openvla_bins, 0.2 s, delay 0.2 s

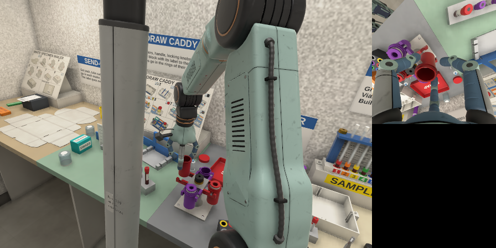R -20 128 755, -10 88 47, 2 -47 88, 53, tips 0 -39 146, 19 11 143, -35 21 147. Base. Camera 1474, 8 -89 -44

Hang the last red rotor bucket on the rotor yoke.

128 131 129 128 128 128 67 128 128 128 128 128 128 128 128 128 128 128 128
